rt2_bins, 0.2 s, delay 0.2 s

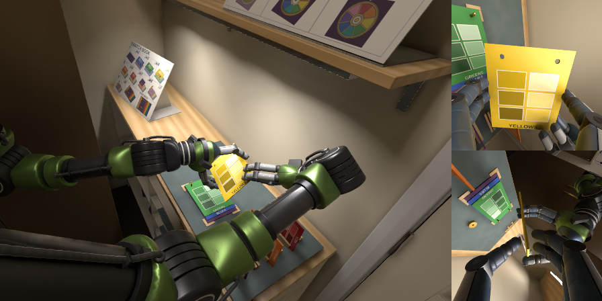R 589 -2 1093, -48 76 -44, -70 -4 71, 16, tips 0 -17 146, 12 16 146, -12 16 147. L 564 66 1065, 75 -5 -65, 64 -13 75, 104, tips 0 61 145, 12 -60 146, -12 -60 147. Camera 263 -350 1527, 44 66 -61, 87 -48 11

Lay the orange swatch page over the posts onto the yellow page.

0 132 104 127 124 106 130 222 128 128 128 128 128 128 128 128 128 127 131 123 128 138 130 75 128 128 128 128 128 128 128 128 128
